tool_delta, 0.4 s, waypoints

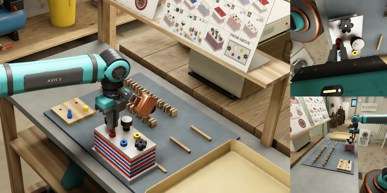R -58 977 1263, 0 100 0, 71 0 70, 10. Base. Camera 1146, 3 56 83, 100 -5 0

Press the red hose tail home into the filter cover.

R500500518500500500490 B500500500
